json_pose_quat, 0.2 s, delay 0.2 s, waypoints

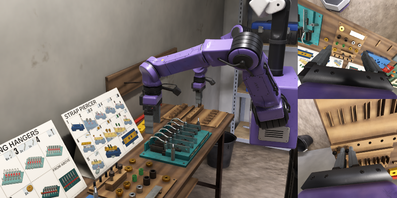R 416 -569 70, 0 0 -100, 20 98 0, 13. L 479 284 261, 0 0 -100, 0 100 0, 94. Base. Camera 177 1411 759, 26 -91 -32, -96 -26 -2
{"right": {"position": [0.416, -0.569, 0.070], "rotation": [0.000, 0.102, 0.995, 0.000], "gripper": 0.013}, "left": {"position": [0.479, 0.284, 0.261], "rotation": [0.000, 0.000, 1.000, 0.000], "gripper": 0.094}, "base": [0.000, 0.000, 0.000]}

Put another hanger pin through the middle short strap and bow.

{"right": {"position": [0.416, -0.569, 0.114], "rotation": [0.001, 0.097, 0.995, -0.002], "gripper": 0.009}, "base": [0.000, 0.000, 0.001]}
